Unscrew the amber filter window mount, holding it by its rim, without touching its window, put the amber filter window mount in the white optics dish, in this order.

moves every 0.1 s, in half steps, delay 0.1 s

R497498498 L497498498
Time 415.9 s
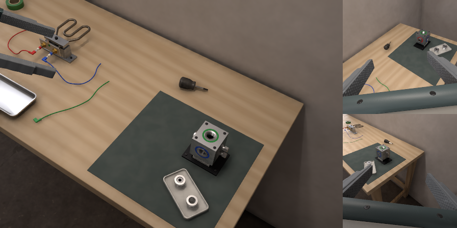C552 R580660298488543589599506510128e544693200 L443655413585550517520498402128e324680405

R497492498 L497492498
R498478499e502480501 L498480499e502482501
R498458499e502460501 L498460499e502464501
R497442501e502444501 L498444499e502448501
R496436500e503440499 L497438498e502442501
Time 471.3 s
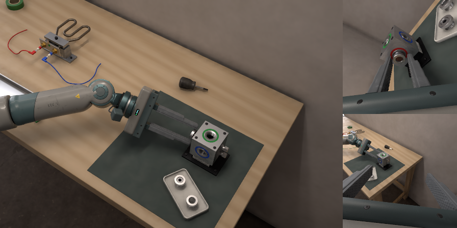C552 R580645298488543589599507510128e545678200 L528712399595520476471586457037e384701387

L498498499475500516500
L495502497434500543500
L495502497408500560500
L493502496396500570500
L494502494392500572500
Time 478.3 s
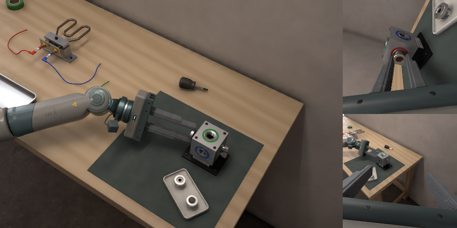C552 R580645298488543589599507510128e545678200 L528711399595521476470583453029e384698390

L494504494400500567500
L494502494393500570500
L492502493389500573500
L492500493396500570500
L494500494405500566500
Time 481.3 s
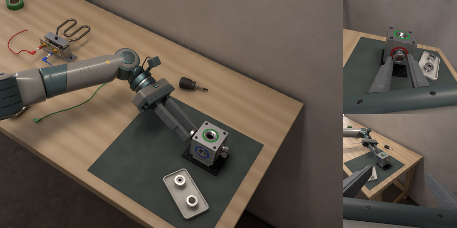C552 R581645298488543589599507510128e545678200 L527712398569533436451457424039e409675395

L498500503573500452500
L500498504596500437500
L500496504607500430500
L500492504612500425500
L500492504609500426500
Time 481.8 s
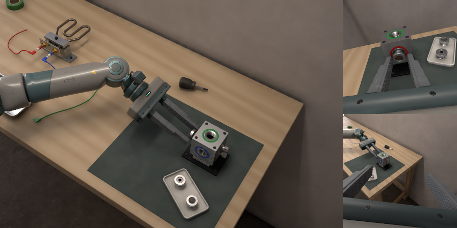C552 R580645298488543589599506510128e545678200 L528712398585535461449537422037e390686397

L501492503605500429500
L499494502587500441500e477590427
L497496501560498459500
L497498501517498487463
L498498499469500519500e509468528
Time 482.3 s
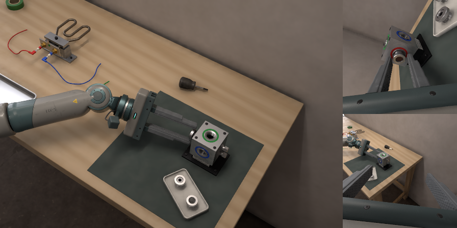C552 R580645298488543589599507510128e544678200 L528712399596518477473587459037e383702385

L497502498430500545500
L496504495407500562500
L494504494396500570500
L494504494392500572500
L494502494392500572500
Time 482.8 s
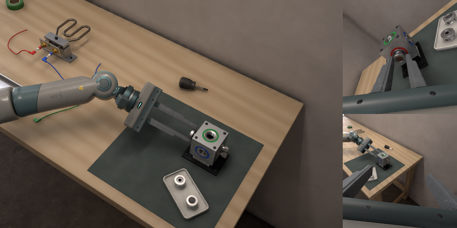C552 R580645298488543589599506510128e545678200 L527712399584535458448528419029e391686396

L494500494399500569500
L494500494412500561500
L494498494437500547500
L496500495466500527510
L497500498508500498508
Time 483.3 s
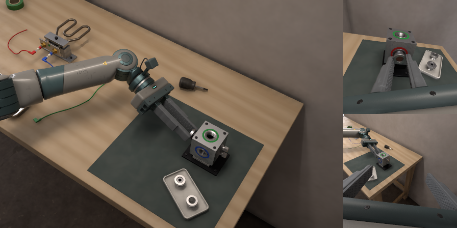C552 R581645298488543589599507510128e545678200 L527712398569533436450458424034e409675395

L498500499546500471500
L498498503578500448500
L500498504597500435500
L500496504608500428500
L501494503612500425500
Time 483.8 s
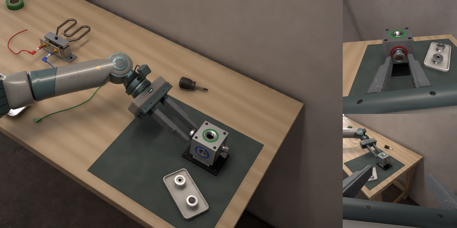C552 R580645298488543589599506510128e544678200 L527713398580538453446511417037e393684397

L501492503609500426500
L501492503602500429500e463606424
L499492502581498443500e486598416
L497496501556498463500e498572430
L497496501530498480500
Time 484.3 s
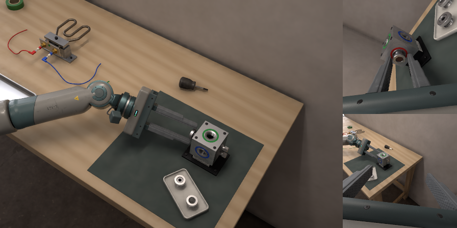C552 R580645298488543589599507510128e545678200 L528712399595519477473587458037e384703384

L497498501
hold
hold
hold
L498498496469500519463e500452548
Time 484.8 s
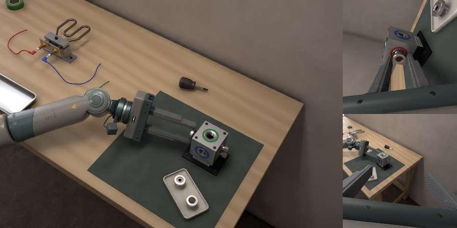C552 R580645298488543589599507510128e544678200 L528712399596517478476590463037e384705382

L498500496438500540500e507418577
L496502495412502558500
L494504494400502567500
L494502494393500570500
L494502494391500574500
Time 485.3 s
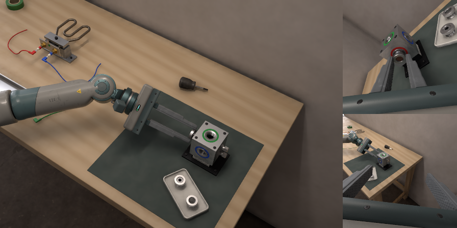C552 R581645298488543589599507510128e544678200 L527712399586534461450538422029e389687396

L494500494396500570500
L494500494405500566500
L494498494424500553500
L496498495449500537510
L498500496487500511508
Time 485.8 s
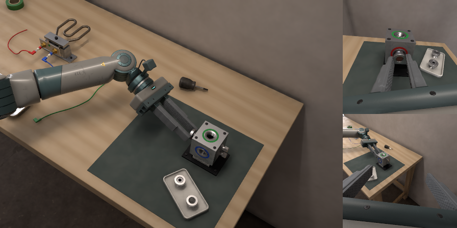C552 R581645298488543589599507510128e545678200 L527712398570534438449463422031e409675395

L498498499528498484500
L498500503565498459500
L497498505589500440500
L500496504604500430500
L501494503612500425500
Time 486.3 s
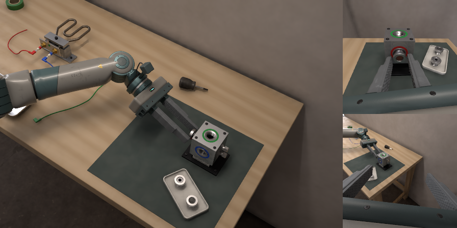C552 R580645298488543589599506510128e544678200 L527713399580537453446511417037e394683397

L501492503611500427500
L501492503605500429500e451590444
L499492502594500436500e477602420
L499496502568500454500e492584424
L497496501533500478463e500540463
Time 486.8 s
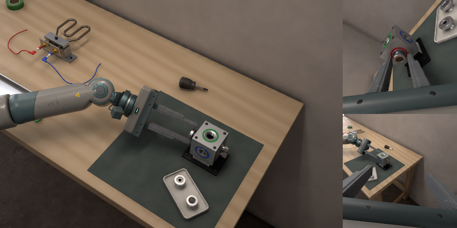C552 R580645298488543589599506510128e544678200 L528712399594522475468582452037e384701386

L498498499483500509500e501468531
L497500498442500536500
L495504497412500558500
L493504496397498568500
L493504496392498572500
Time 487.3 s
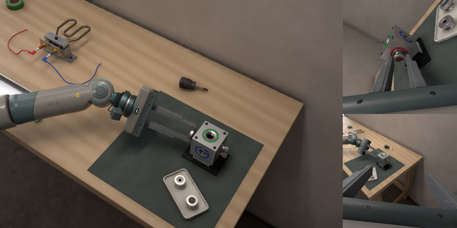C552 R580645298488543589599506510128e544678200 L528712399588532465453552428029e387689395

L494502494391498574500
L494500494398500571500
L494500494406500564500
L493498496428500549500
L489498499453498533500
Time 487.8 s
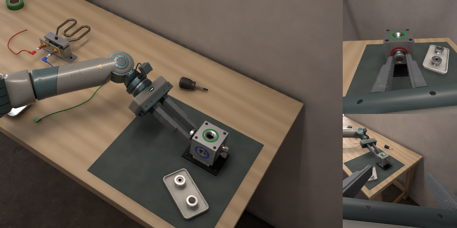C552 R581645298488543589599507510128e544678200 L527712398571534438448465422029e407676396

L490498501476498518500
L490500501
hold
hold
hold
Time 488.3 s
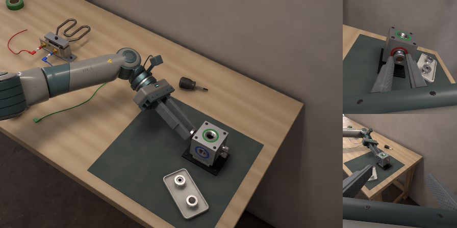C552 R581645298488543589599507510128e544678200 L527712398569532435452453426029e411674394

L489500503
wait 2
L489500503525500484510
L493502505553500468508
L495500504580500449500
L504496500596500437500
